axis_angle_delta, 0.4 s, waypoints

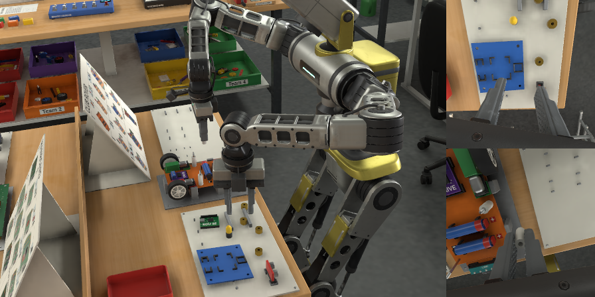R 397 -103 108, 1 -1 -100, -14 -99 1, 12. L 436 317 151, 0 0 -100, -94 34 0, 38. Base. Camera 769 1293 948, -25 -81 -53, -95 32 -5

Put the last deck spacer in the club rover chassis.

right position: -3.4 14.3 0.7; rotation: 0.06 0.06 -1.00 2.6; gripper: 0.0
left position: 0.0 0.0 0.0
base: 0.0 0.0 0.0
